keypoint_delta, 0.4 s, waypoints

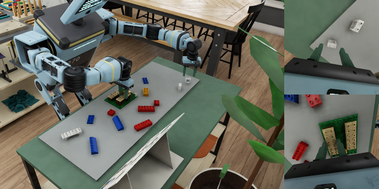R -73 877 1159, -1 100 0, -79 -1 61, 31. L 342 861 1387, 0 100 1, -100 0 2, 55. Base. Camera 938, 2 60 80, 100 -4 0

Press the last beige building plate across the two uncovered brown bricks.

R499503500476501519525501482 L500500500 B500500500
